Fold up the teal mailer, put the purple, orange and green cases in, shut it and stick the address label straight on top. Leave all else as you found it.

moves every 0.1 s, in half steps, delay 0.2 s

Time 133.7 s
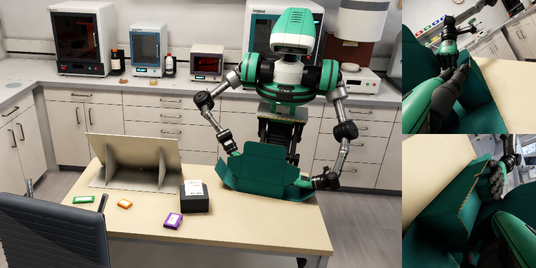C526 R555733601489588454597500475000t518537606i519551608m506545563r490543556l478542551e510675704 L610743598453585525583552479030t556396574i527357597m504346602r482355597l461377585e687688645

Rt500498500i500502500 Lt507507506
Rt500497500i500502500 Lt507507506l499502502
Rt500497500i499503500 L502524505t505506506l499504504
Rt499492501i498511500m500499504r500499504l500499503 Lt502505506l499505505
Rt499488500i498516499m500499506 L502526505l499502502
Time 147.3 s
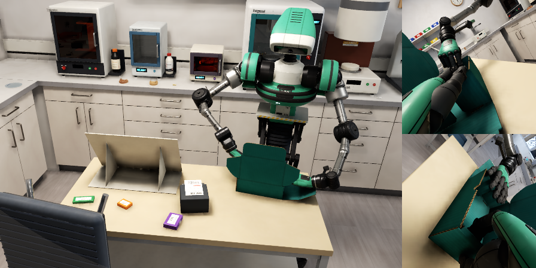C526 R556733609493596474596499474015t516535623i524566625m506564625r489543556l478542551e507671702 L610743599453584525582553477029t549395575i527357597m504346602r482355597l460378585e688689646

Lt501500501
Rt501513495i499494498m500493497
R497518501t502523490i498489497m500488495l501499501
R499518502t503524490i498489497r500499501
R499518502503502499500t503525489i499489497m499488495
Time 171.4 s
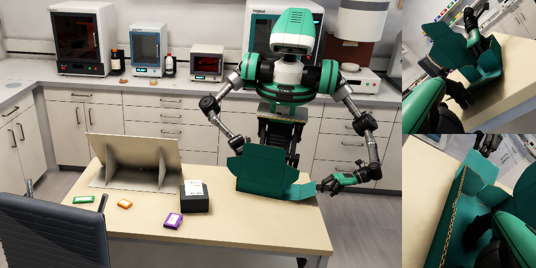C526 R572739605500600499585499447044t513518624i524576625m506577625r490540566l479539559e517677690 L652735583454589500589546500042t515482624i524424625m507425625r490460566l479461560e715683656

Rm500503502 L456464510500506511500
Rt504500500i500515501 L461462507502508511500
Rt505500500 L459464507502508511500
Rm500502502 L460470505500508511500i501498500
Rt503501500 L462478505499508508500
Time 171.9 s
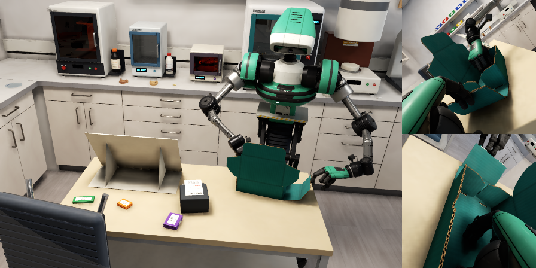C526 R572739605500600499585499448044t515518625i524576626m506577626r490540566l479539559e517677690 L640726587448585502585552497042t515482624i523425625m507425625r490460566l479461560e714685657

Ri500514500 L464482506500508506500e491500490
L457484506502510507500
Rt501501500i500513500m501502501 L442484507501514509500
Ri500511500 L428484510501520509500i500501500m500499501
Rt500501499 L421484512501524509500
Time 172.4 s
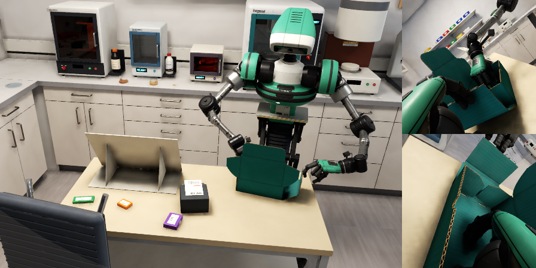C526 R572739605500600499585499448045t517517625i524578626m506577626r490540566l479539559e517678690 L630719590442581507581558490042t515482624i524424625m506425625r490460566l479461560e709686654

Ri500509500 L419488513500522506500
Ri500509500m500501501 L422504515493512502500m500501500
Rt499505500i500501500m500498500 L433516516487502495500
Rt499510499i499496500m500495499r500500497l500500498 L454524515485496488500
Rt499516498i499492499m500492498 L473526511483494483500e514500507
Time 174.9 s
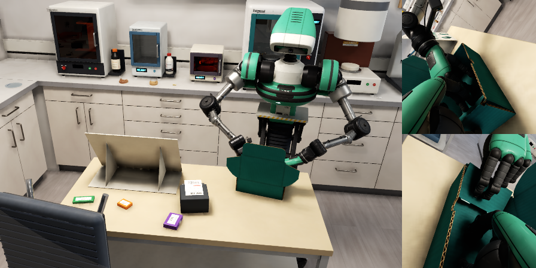C526 R573739604501600499585499447031t516528622i523575624m506573624r490541564l479540558e518678690 L604731597482596478595510470032t515475624i524427625m506430625r490460564l479461557e701684646

L502514494499500496500r500499498
L502512494499500496500t500497500i500502500m500502500
L502512494498500493500m500502500l500500499
L502512494i500502500m500502500
L500516494t500497500i499503500m500504500r500500499
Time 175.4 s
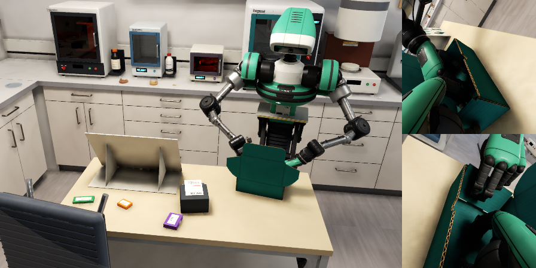C526 R573739604501600499585499447031t516528622i523575624m506573624r490540565l479540558e518678690 L605733597488596476595505469024t515470623i524430625m506433624r490459561l479460555e700684646

L502518494
Li500504500r500500499l500499499
L499502496t500495498i500504499m500505499
Lt501493498i500505499r500500499l500499499
Lt501492498m499506498l500500499
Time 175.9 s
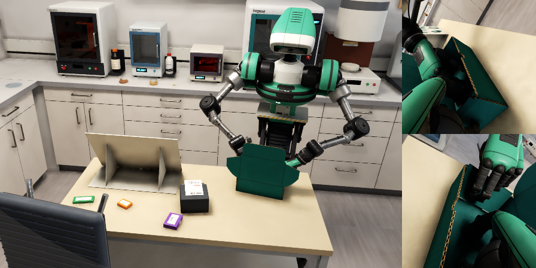C526 R573739604501600499585499447032t516528622i523576624m506573624r490540565l479540558e518678690 L605734597489596475595503469021t515469623i524432625m507434625r490458559l478459554e700684646

Lt501492498i499505499m499506498r499499498l500500498
hold
L498502495500500500500l500499499
L499506496i500505499m500507498r500499499
L504514495499498496500
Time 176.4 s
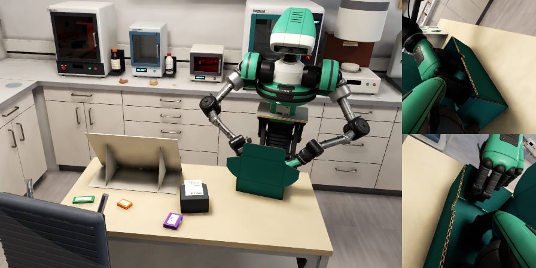C526 R573739604501600499585499447032t516528622i523575624m506573624r490540565l479540558e518678690 L605734597489596475595503469019t515468623i523433625m506435625r490458557l478459552e700684646

L504518495500498494500
L503516497
hold
hold
L503516497t502486496i499508498m500509497r500501501
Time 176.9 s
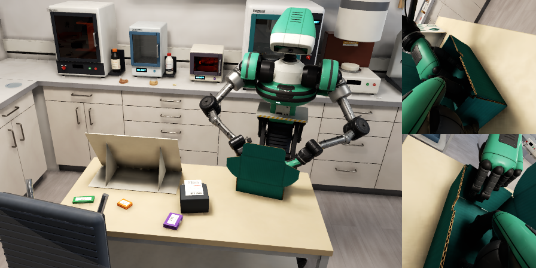C526 R573739604501600499585499447032t516528622i523575624m506573624r490540565l479540558e518678690 L605734597491596474595501470016t515467623i524434625m506436624r490456556l478458551e700684645

L501518498t502483494i499509497m499510496l501501501
L499520497t502481493i499510497m499512496r500501502
L499522497t503480493i499510498
Lt503479492i499509498m500511496
Lt503477491
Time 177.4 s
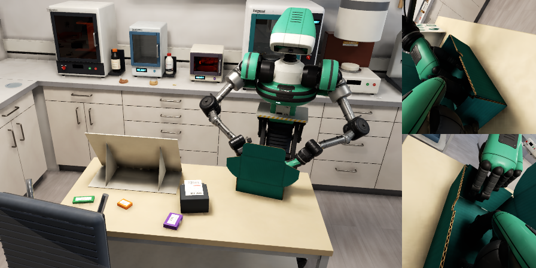C526 R573739604501600499585499447032t516528622i523575624m506573624r490540565l479540558e518678690 L605735597491596474595500470013t515466623i524437624m506439624r490457556l478459552e700684645

Li498510496m500511495
Lt503476490r500501501
hold
Lt504474489i499510497m499512495
Lt504473488i499511496m498512494l500500499
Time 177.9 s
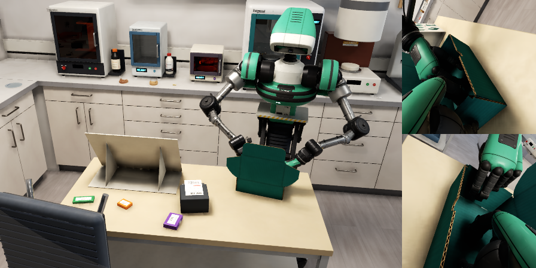C526 R573739604501600499585499447032t516528622i523575624m506573624r490540565l479540558e518678690 L605735597492596473595500470011t515465623i523439624m507439624r490456556l478459552e700684645

L499528497t503477490i499508497m498510495r500501500
L499538497t502483494i499505498m499507497l500499499
L499544497t502487496i499503499m500505498
Lt502489497i500501500m500503499r500500501
R491540507 Lt501490497m500501499r500500501
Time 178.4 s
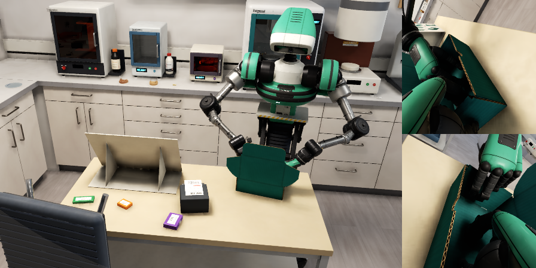C526 R573739604501600498585499447033t515527622i523576624m506574624r490540565l479540558e518678690 L605735597491596472595500469011t515467623i523440623m506441623r489457555l478458551e699684645

L503542497t501491498i500498501
L505542498t501492498m500499500
L505542498t501492498i500498500m500499501
Lt501492498
Li500499500
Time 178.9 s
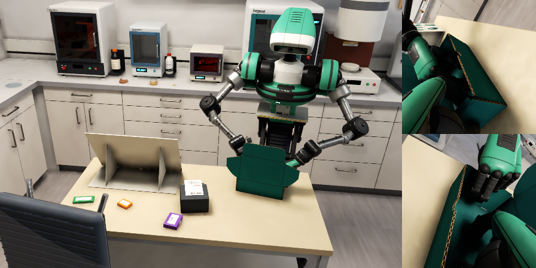C526 R573739605501600498585499447033t515527622i523576624m506574624r490540565l479540558e518678690 L605736597491596472595500469015t515470624i523439624m506441623r489457553l477458551e699685645

Lt501492498
L507540498
Lt501492498
hold
hold
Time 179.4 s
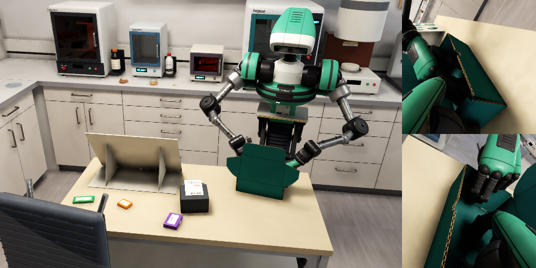C526 R573739605501600498585499447033t515527622i523576624m506574624r490540565l479540558e518678690 L604736597491596472595500469016t515470624i523438624m506440624r489457553l477458551e699685646

hold
hold
Lt501493498
hold
hold
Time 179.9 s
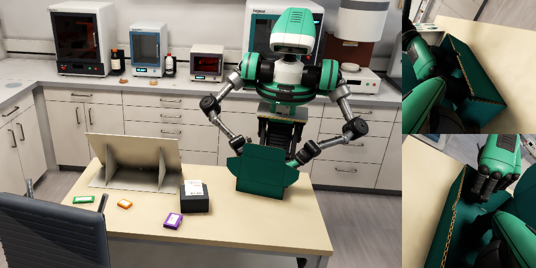C526 R573739605501600498585499447033t515527622i523576624m506574624r490540565l479540558e518678690 L604736597492596472595499469017t515471624i523438624m506440624r489457553l477458551e699685645

Lt501492499
hold
hold
hold
hold
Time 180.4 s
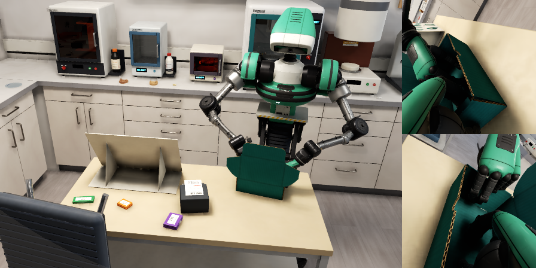C526 R573739605501600498585499447033t515527622i523576624m506574624r490540565l479540558e518678690 L604736597492596472595499469017t515471624i523438624m506440624r489457553l477458551e699685646

L507524498
L507510498t501486496i500503500m500503499r500500503l501501501
L504498499t502478492i499507498m500507497
L501488498t503477491i499508497m500508496
L499490497t503476491i499507497m500509496
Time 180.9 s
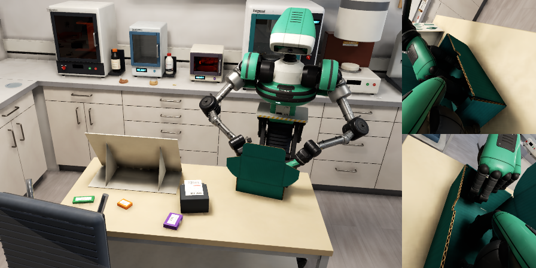C526 R573739604501600499585499447033t516527622i523576624m506574624r490540565l479540558e518678690 L605735597493596473595499469012t515468624i523440624m506441624r489456555l478459552e699684645

Li500504499m500507498l500499499
R488538509 L494496500t502481493
Lt502480492i500505499m499508497
Lt502479492i499506499
Lm499509497l501500500
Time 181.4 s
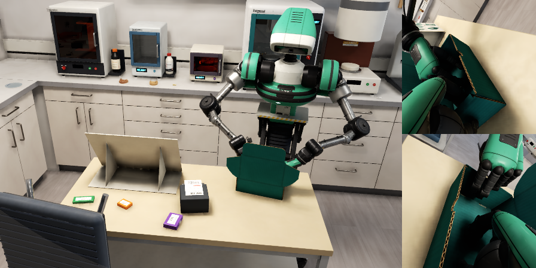C526 R573739604500600499585499447033t516526623i523575624m506573624r490540565l479540558e518678690 L606734597492596475595500470004t515464623i523444623m506444623r489457556l477458551e700684645

Lt502478491m499509496
L492498499
L492500499t502479492m500509496r500500499
L492514499t502480492i500504498m500508496
L492528499
L494534500t502481493i500503499m500506497
L494534500m500505498
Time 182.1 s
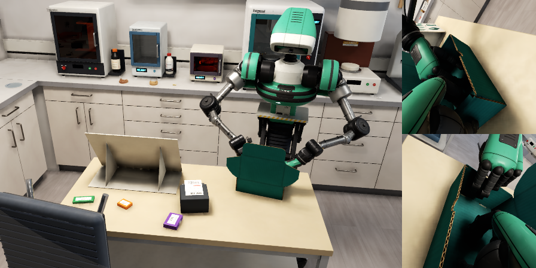C526 R573739604500600499585499447033t516526623i523575624m506574624r490540565l479540558e518678690 L606735597491596474595501470004t515465623i523445623m505446623r489457555l478458551e700684646

R489540507 L494534498
L496534499
hold
Lt502481493
hold
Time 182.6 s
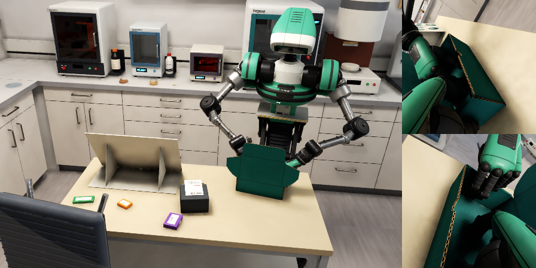C526 R573739604500600499585499447033t515526623i523575624m506574624r490540565l479540558e518678690 L605735597491596473595500470004t515465624i523446623m506446623r489456555l478458550e699684646

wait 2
L496534501t502484495i500501500m500503499
Lt502486496i500499500m500502500
L496536499t501488496m500501500
L496538499t501488496i500498500
Lt501489497i500498501
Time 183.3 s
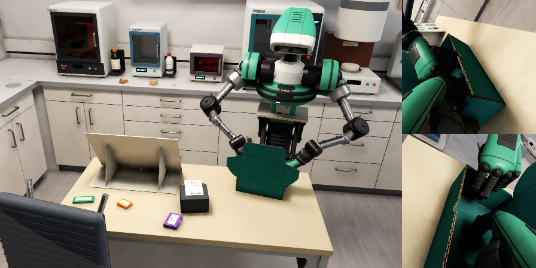C526 R573739604500600499585499447033t515526623i523575624m506574624r490540565l479540558e518678690 L605735597491596473595500470006t515467624i523445623m506446623r489457554l478458550e699685646

Lm500500501
L498538499t501489497
hold
Lt501489497
hold
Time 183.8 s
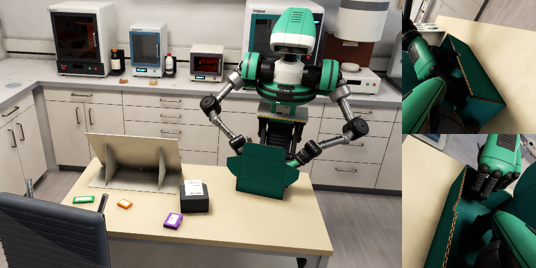C526 R573739604500600499585499447033t515526623i523575624m506574624r490540565l479540558e518678690 L605736597491596472595500470008t515468624i523443624m506446624r489457553l478458550e699685646

L500536500
Lm500499499
hold
Lm500499500
hold
